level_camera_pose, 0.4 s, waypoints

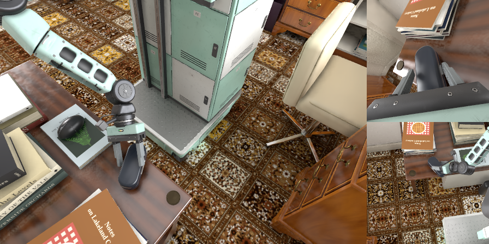R -148 630 289, 14 65 -75, -92 36 13, 70. Camera 674, 3 81 58, 100 -3 0
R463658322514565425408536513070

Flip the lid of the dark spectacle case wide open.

R463658322514565425407536513060
